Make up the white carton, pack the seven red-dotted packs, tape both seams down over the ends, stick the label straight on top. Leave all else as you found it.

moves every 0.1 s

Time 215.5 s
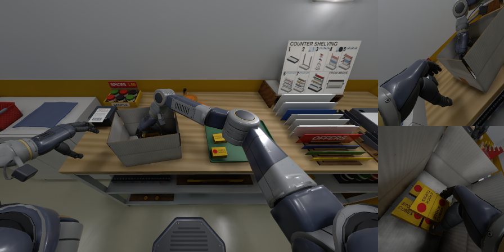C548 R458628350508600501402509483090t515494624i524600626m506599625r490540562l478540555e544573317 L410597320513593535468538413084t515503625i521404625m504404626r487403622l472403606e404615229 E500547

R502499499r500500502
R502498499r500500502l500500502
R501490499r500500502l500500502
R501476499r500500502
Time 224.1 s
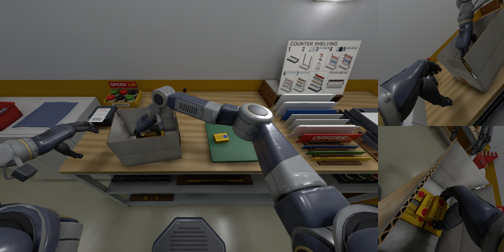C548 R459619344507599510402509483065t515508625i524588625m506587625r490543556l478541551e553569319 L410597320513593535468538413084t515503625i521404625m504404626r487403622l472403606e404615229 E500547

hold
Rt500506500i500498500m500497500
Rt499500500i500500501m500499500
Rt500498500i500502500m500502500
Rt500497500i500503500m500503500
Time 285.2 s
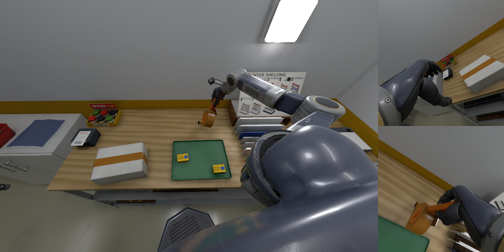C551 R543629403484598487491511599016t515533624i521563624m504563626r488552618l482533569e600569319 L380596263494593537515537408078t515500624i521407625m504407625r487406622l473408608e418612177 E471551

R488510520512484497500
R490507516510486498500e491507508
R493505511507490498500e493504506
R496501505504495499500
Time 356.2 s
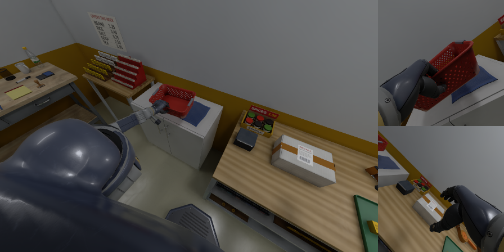C552 R631595260507593537518463591084t515497625i521596625m504596625r487596621l473596607e587602168 L468655410532582547454557432000t515464624i520449625m505450623r488452621l472413610e408595308 E531552

B480435499
B479434500
Lt499485494 B479432500
L500498498 B479431499
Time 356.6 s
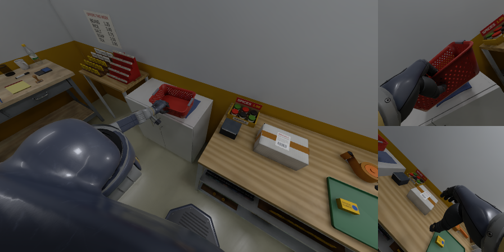C552 R631595260507593537518463591084t515497625i521596625m504596625r487596621l473596607e586602168 L468655410532582547454557432000t515464624i520449625m505450623r488452621l472413610e407595308 E531552

B479431499
B479431500
B479431500
B479431500
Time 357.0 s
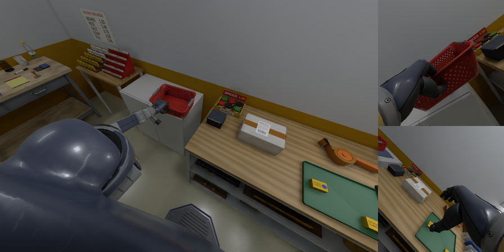C552 R631595260507593537518463591084t515497625i521596625m504596625r487596621l473596607e589602165 L468655410532582547454557432000t515464623i520449625m505450623r488452621l472413610e410595305 E531552

B479432499
B479433499
B480434500
B480435500
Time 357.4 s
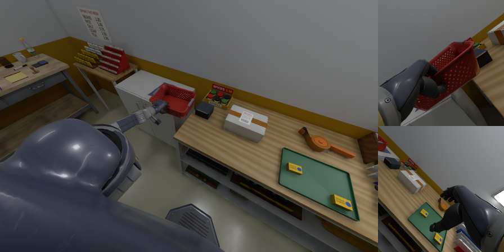C552 R631595260507593537518462591084t515497625i521596625m504596625r487596621l473596607e586602168 L468654410532582547454557432000t515464623i520449625m505450623r488452621l472412610e407595308 E531552

B481438500
B482440500
B482443500
B483445499
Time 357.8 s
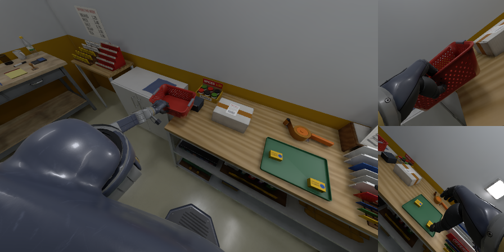C552 R631596260507593537518462591084t515497625i521596625m504596625r487596621l473596607e586602168 L468654410532582547454557432000t515464623i520449624m505450623r488452621l472412610e407595308 E531552

B484449499
B485452500
B486456500
B488459500
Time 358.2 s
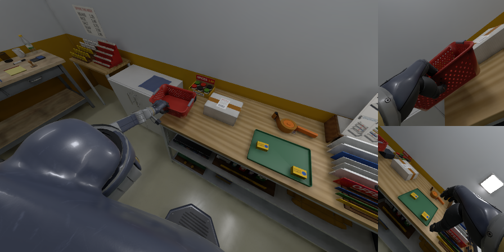C552 R631596260507593537518462591084t515497625i521596625m504596625r487596621l473596607e587602168 L468654410532582547454557432000t515464623i520449624m505450623r488452621l472412610e408595307 E531552

B489463500
B490467500
B491472499
B493477499
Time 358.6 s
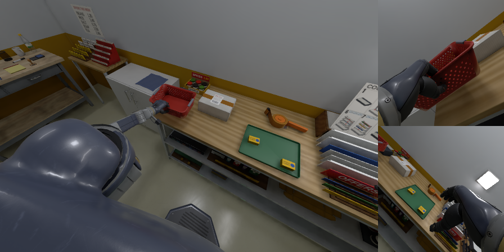C552 R631596260507593537518462591084t515497625i521596625m504596625r487596621l473596607e587602167 L468654410532582547454557432000t515464623i520449624m505450623r488452621l472412610e408595307 E531552

B494481500
B496485501
B497490500
Lt500485495i500509497m500503499 B499495500
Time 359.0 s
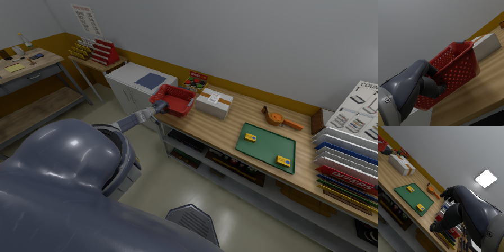C552 R631596260507593537518462591084t515497625i521596625m504596625r487596621l473596607e588602166 L468654410532582547454557432000t515464623i520449625m505450623r488452621l472412610e409595306 E531552

hold
hold
hold
hold
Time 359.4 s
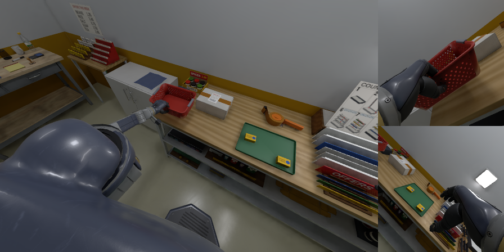C552 R631595260507593537518463591084t515497625i521596625m504596625r487596621l473596607e589602165 L468655410532582547454557432000t515464624i520450625m505450623r488452621l472412610e410595305 E531552

hold
hold
hold
hold
hold
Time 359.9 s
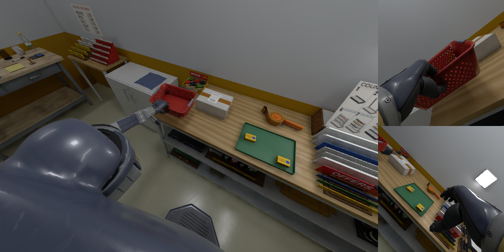C552 R631595260507593537518462591084t515497625i521596625m504596625r487596621l473596607e589602165 L468654410532582547454557432000t515464624i520450625m505450623r488452621l472412610e410595305 E531552

L514506493500499500500
L528513486501498500500
L534516483501498500500
L533515483
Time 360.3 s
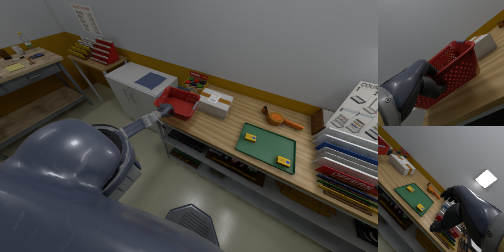C552 R631595260507593537518463591084t515497625i521596625m504596625r487596621l473596607e589602165 L478660405531582548455557431000t515464624i520450625m505450623r488452621l472412609e414604301 E531552

L533515483501498500500
L532516484
L529519487500498500500
L527520490
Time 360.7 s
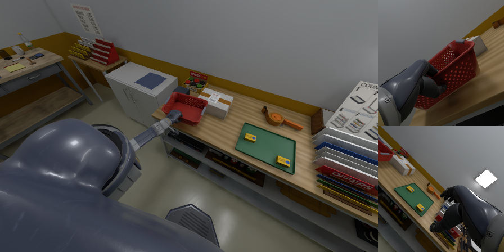C552 R631595260507593537518463591084t515497625i521596625m504596625r487596621l473596607e589602165 L492668399530582549457557430000t515464624i520450625m505450623r488452621l472412609e425617295 E531552

L521522494501499499500
L514523497
L507519498
L502513499
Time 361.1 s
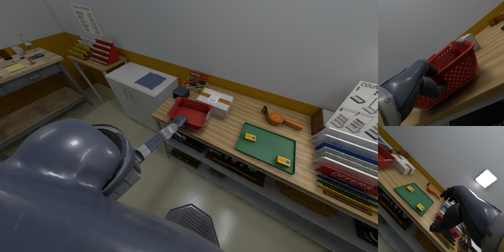C552 R631596260507593537518463591084t515497625i521596625m504596625r487596621l473596607e588602165 L499677398530582549458558430000t515464624i520450625m505450623r488452621l472412609e435624292 E531552

L499506499
hold
L499498499500499500500
hold
